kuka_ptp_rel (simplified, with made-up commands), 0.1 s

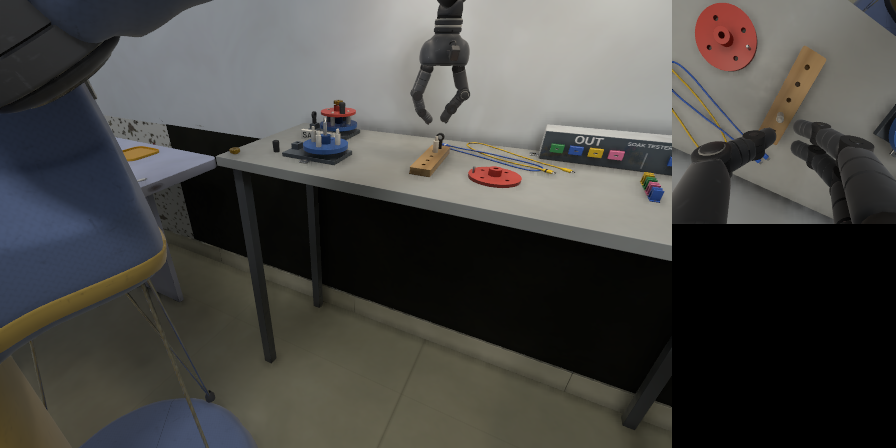R joints 119 28 -121 90 -73 26 18, 847 -185 963, -1 1 -100, -66 75 1, 20, tips 0 -22 176, 15 21 178, -15 20 178. Torso joints 573. Base. Camera 34 -637 1152, 62 62 -48, 70 -71 -2

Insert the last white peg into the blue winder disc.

PTP_REL {A1 -0.23, A2 -0.02, A3 -0.01, A4 -0.06, A5 0.12, A6 -0.19, A7 0.01}
GRIP(19.9)
